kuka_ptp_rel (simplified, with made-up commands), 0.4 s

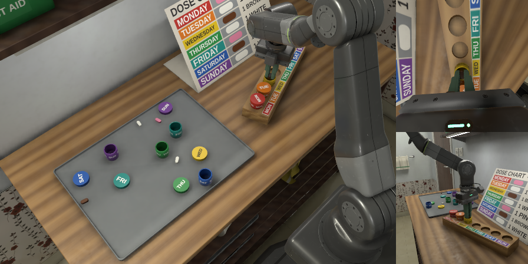R joints 19 44 77 0 59 -128, 559 -237 921, 0 0 -100, -94 -34 0, 9. Torso joints 451. Base. Camera 45 540 1856, 44 -39 -81, -68 -74 -2

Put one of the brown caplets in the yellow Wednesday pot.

PTP_REL {A1 0.04, A2 -0.10, A3 0.15, A4 0.19, A5 -0.20, A6 -0.16}
GRIP(24.3)
